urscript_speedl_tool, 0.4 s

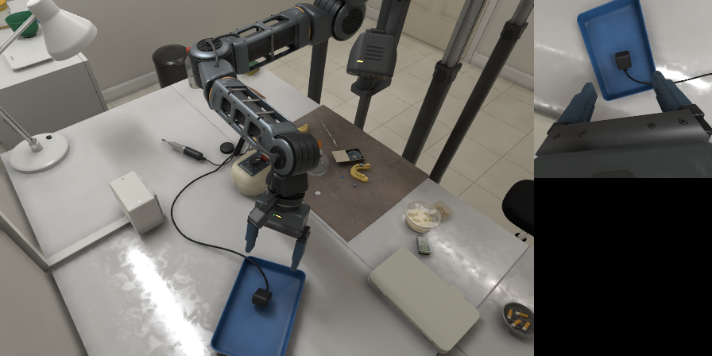R 11 640 364, -16 93 -34, -91 0 42, 89. Camera 782, 0 75 66, 100 0 0

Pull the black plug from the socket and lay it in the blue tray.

speedl(in_tool([-0.001, 0.001, -0.030, 0.00, 0.07, 0.00]), a=5)
rq_move(0)
